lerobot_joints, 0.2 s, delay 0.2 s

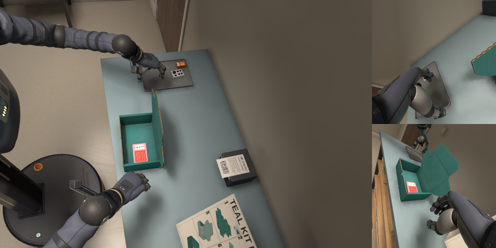R joints -3 64 -5 129 64 -55 -6, 435 -261 997, 16 4 -99, 74 66 14, 21, tips 15 29 125, 21 65 126, 4 65 126, -12 66 122, -27 68 109. L joints 35 33 -35 103 24 -84 41, 586 209 964, -1 -1 -100, -100 -9 1, 78, tips 15 0 124, 24 -93 125, 7 -94 125, -10 -40 66, -21 -39 60. Torso joints 779. Camera 429 -511 1873, 24 45 -86, 96 -25 14
{"right_j1.pos": -3.0, "right_j2.pos": 63.6, "right_j3.pos": -5.2, "right_j4.pos": 129.0, "right_j5.pos": 64.2, "right_j6.pos": -54.8, "right_j7.pos": -5.9, "right_grip.pos": 22, "right_thumb_x.pos": 15.1, "right_thumb_y.pos": 28.5, "right_thumb_z.pos": 124.7, "right_index_x.pos": 21.0, "right_index_y.pos": 64.9, "right_index_z.pos": 125.5, "right_middle_x.pos": 4.1, "right_middle_y.pos": 65.1, "right_middle_z.pos": 125.5, "right_ring_x.pos": -12.0, "right_ring_y.pos": 66.0, "right_ring_z.pos": 122.0, "right_little_x.pos": -27.4, "right_little_y.pos": 67.8, "right_little_z.pos": 109.0, "left_j1.pos": 35.4, "left_j2.pos": 32.8, "left_j3.pos": -35.4, "left_j4.pos": 103.3, "left_j5.pos": 23.7, "left_j6.pos": -84.2, "left_j7.pos": 41.5, "left_grip.pos": 81, "left_thumb_x.pos": 15.0, "left_thumb_y.pos": -0.2, "left_thumb_z.pos": 124.3, "left_index_x.pos": 23.9, "left_index_y.pos": -93.0, "left_index_z.pos": 125.4, "left_middle_x.pos": 6.7, "left_middle_y.pos": -93.6, "left_middle_z.pos": 125.1, "left_ring_x.pos": -9.6, "left_ring_y.pos": -40.0, "left_ring_z.pos": 65.7, "left_little_x.pos": -21.5, "left_little_y.pos": -39.2, "left_little_z.pos": 59.7, "t1.pos": 778.8}

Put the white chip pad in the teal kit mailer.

{"right_j1.pos": -3.0, "right_j2.pos": 63.6, "right_j3.pos": -5.2, "right_j4.pos": 129.0, "right_j5.pos": 64.3, "right_j6.pos": -54.8, "right_j7.pos": -5.9, "right_grip.pos": 23, "right_thumb_x.pos": 15.1, "right_thumb_y.pos": 28.3, "right_thumb_z.pos": 124.8, "right_index_x.pos": 21.0, "right_index_y.pos": 65.1, "right_index_z.pos": 125.6, "right_middle_x.pos": 4.1, "right_middle_y.pos": 65.2, "right_middle_z.pos": 125.6, "right_ring_x.pos": -12.0, "right_ring_y.pos": 65.9, "right_ring_z.pos": 122.0, "right_little_x.pos": -27.4, "right_little_y.pos": 67.6, "right_little_z.pos": 109.0, "left_j1.pos": 44.5, "left_j2.pos": 29.4, "left_j3.pos": -34.1, "left_j4.pos": 81.3, "left_j5.pos": 26.8, "left_j6.pos": -74.9, "left_j7.pos": 31.8, "left_grip.pos": 81, "left_thumb_x.pos": 15.1, "left_thumb_y.pos": -0.2, "left_thumb_z.pos": 124.3, "left_index_x.pos": 23.9, "left_index_y.pos": -93.2, "left_index_z.pos": 125.4, "left_middle_x.pos": 6.7, "left_middle_y.pos": -93.8, "left_middle_z.pos": 125.1, "left_ring_x.pos": -9.6, "left_ring_y.pos": -40.0, "left_ring_z.pos": 65.9, "left_little_x.pos": -21.2, "left_little_y.pos": -39.3, "left_little_z.pos": 59.1, "t1.pos": 778.8}
